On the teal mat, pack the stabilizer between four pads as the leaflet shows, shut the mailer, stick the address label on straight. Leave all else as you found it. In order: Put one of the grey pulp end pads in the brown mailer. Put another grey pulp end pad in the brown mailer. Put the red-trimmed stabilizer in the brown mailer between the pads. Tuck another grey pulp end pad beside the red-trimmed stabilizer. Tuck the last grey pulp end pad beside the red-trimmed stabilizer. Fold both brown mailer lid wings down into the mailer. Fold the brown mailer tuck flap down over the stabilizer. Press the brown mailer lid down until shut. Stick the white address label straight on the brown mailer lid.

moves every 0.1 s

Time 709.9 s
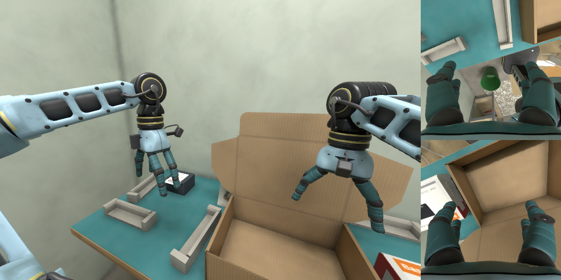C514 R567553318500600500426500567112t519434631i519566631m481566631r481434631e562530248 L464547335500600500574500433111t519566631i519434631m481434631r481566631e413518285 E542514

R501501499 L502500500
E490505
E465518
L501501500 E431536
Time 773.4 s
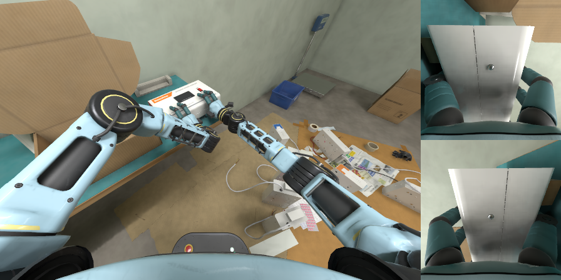C551 R489606397435506575504600496072t519461631i519549631m481549631r481461631e566593291 L461606372435506576496400504073t519539631i519449631m481451631r481539631e447551305 E500551

R498480500t500509499i500490501m500490501r500514498 L498481500t500490499i500513501m500510501r500485498
R499471498i500487501m500487501r500514498 L499473499i500516501m500513501r500485498
R502464494t500508499i500483501m500483501r500513498 L501465495t500491499i500520501m500516501r500485498
R505459491501500501500i500479501m500479501r500512498 L504458492501500501500i500526501m500521501
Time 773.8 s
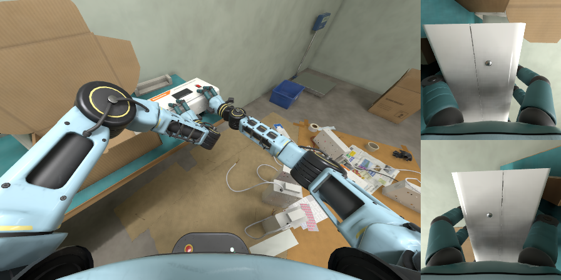C552 R489600396435505575503600496071t519465631i519552631m481553631r481466631e571587293 L461601372435506576496400505073t519534631i519444630m481447631r481534631e446546303 E500551

R508453489t500507499i500477500m500475500 L507452489502500502500t500493499i500525502r500486498e498469496
R510449487502501502500t500509499i500476501m500473501r500513498 L509444487t500494499i500528502m500525501r500486497e499465494
R510447486503501502500t500511498i500474500m500471500r500515497 L510442486503501502500t500494499i500531502m500529501r500485497
R510446486t500512498i500472500m500468500r500516497 L509442486t500494499i500536503m500533502r500485496
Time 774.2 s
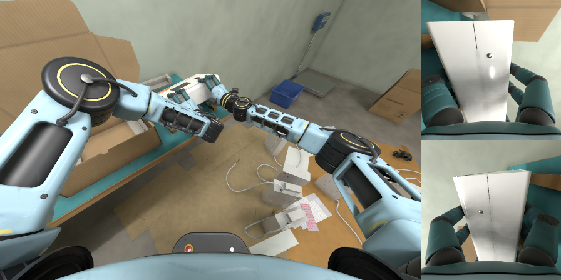C552 R491586393435506576504600495074t518463631i519553631m481555630r481466631e582571296 L463587369435505576496400504075t519528630i519436628m481440629r481529631e444534301 E500551

R509447485504500503500t500513498i500471500m500467500r500518497 L507445486503500503500i500538503m500535502r500485496
R508450483505500503500t500514498i500469500m500466500r500519496 L507448486503500503500t500494499i500540503m500537502r500484496
R508454479505502503500t500515497i500468499m500464499r500520495 L505453484503502503500t500494498i500541502m500539501r500483495
R507460474505506503500t500516497i500466499m500463499r500522495 L503459482503506503500t500493498i500543502m500540501r500482495
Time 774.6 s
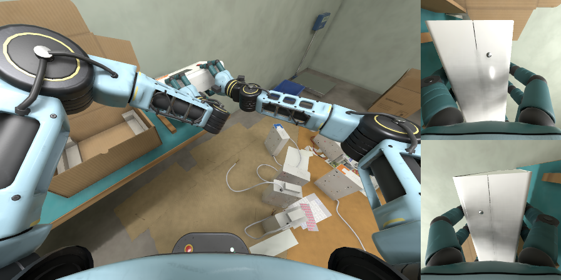C552 R495570389436505577503600496073t518463631i519552631m481555630r481466631e589558296 L466570365436503577498400502074t519527630i519436628m481439629r481528631e442525298 E500551

R506469467505511503500t500517497i500465498m500461498r500523494 L499468480503511502500t500492498i500544502m500542501r500481494
R504478460505516502500t500517497i500463498m500460498r500524494 L495476478502516502500i500546501m500543500r500480493e473474484
R503485454504520502500t500518496i500462497m500458497r500526493 L492484476502520502500t500491498i500547501m500545500r500478493e468475482
R503489450504522502500t500519496i500460497m500457497r500527493e496509502 L491488475502522502500t500490497i500549500m500546499r500477492e464477479
